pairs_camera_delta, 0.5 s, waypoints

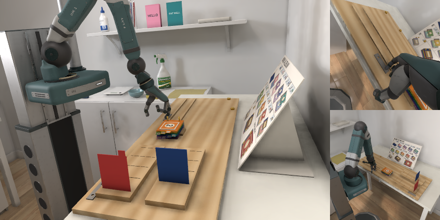R -36 24 1141, -15 94 30, 99 13 8, 45, tips 14 6 121, 16 88 122, 6 44 74. Base. Camera 414, -9 -95 -31

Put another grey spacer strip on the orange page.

position x=+2 y=+14 z=-33 rotation rx=+0.5 ry=+4.9 rz=+2.6 grip=+1 thumb thumb_x=+0 thumb_y=-1 thumb_z=+0 index index_x=-1 index_y=+1 index_z=+0 middle middle_x=+0 middle_y=+0 middle_z=+0 | base forward=+0 left=+0 turn_left=+0.0
